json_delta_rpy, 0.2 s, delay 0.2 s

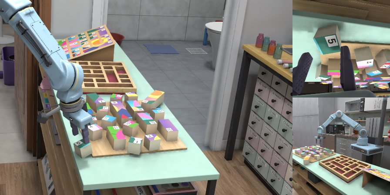R 567 -324 72, 17 14 -98, -62 79 0, 49. Base. Camera 678 -1659 763, 6 92 -39, 99 -3 10

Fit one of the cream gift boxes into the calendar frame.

{"arm": {"position": {"x": 0.9, "y": 0.3, "z": -1.9}}}
